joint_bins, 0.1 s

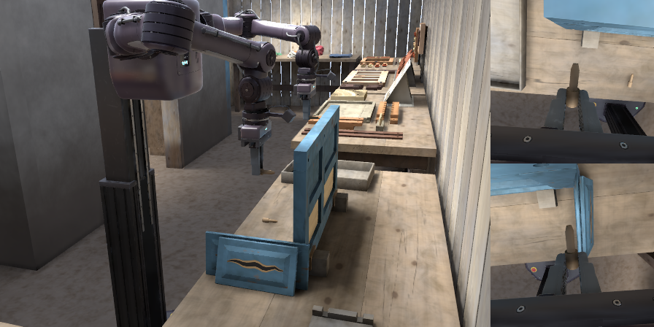R joints 98 46 -110 121 -75 -3 164, 386 -170 312, 0 -1 -100, -1 -100 1, 15. L joints 98 82 -105 108 -82 -1 116, 401 411 331, 1 -1 -100, 0 -100 1, 15. Torso joints 868. Base. Camera 725 -1276 692, -30 90 -30, 95 31 -3

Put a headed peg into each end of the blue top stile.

136 123 125 123 130 136 128 0 129 123 129 122 126 130 127 0 128 128 128 128
